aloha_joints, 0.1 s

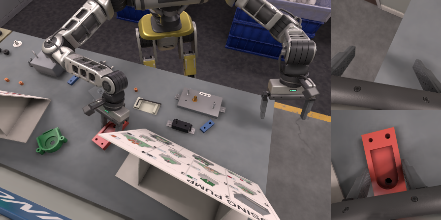R joints 70 50 -70 101 -127 97 90, 512 -300 19, 30 -30 -91, -70 -71 0, 55. L joints 69 40 -47 86 -126 96 12, 591 279 101, 42 4 -90, -28 -94 -18, 110. Torso joints 290. Base. Camera 838 -137 673, -50 6 -86, 16 99 -2
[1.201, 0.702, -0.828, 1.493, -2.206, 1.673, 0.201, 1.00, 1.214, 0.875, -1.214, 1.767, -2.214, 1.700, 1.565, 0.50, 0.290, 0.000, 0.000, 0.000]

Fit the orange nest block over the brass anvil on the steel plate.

[1.200, 0.702, -0.828, 1.494, -2.206, 1.673, 0.201, 1.00, 1.235, 0.875, -1.202, 1.779, -2.197, 1.731, 1.563, 0.41, 0.290, 0.000, 0.000, 0.000]
